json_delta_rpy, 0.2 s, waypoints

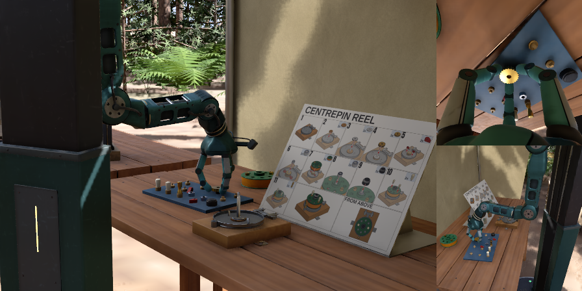R 377 -156 30, 0 0 -100, -99 17 0, 33, tips 0 -24 153, 20 12 153, -23 13 153. Base. Camera -1225 -934 477, 88 43 -18, 44 -90 1

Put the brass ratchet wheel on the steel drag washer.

{"arm": {"position": {"x": -4.7, "y": -3.7, "z": 17.9}, "rotation": {"roll": -0.7, "pitch": -0.9, "yaw": -0.5}, "grip": 0.10, "thumb": {"thumb_x": 0.0, "thumb_y": 11.0, "thumb_z": -4.0}, "index": {"index_x": -11.0, "index_y": -6.0, "index_z": -6.0}, "middle": {"middle_x": 14.0, "middle_y": -8.0, "middle_z": -6.0}}}
